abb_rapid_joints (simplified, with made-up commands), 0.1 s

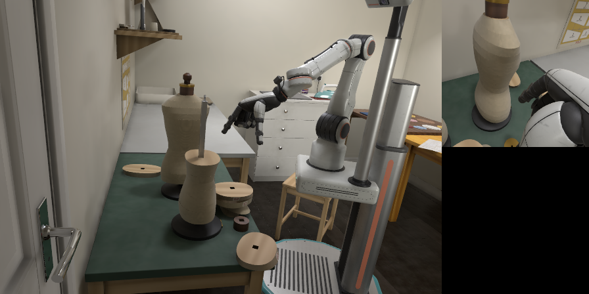R joints -52 -22 135 -62 54 102, 421 290 265, 20 38 -90, 89 -46 0, 100, tips 22 -16 175, 22 149 176, 9 62 105, -14 57 94, -30 56 85. Torso joints 445. Base. Camera 280 1464 608, 17 -93 -32, -97 -21 8
MoveAbsJ [-52.3,-21.7,135.1,-62.1,53.7,102.5], v10, fine, tool0;
g_MoveTo 100.1;
Set_thumb [21.5,-16.0,174.7];
Set_index [21.9,148.6,176.2];
Set_middle [9.0,62.2,105.0];
Set_ring [-13.9,56.8,93.8];
Set_little [-30.5,55.7,84.7];
Set_torso [445.2];
Set_base [0.0,0.0,0.0];

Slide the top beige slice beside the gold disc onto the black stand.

MoveAbsJ [-57.4,-13.5,132.0,-67.6,61.0,115.2], v400, fine, tool0;
g_MoveTo 100.6;
Set_thumb [21.5,-16.5,175.1];
Set_index [21.8,149.0,176.4];
Set_middle [9.1,62.1,104.7];
Set_ring [-13.9,56.5,93.2];
Set_little [-29.8,55.8,83.9];
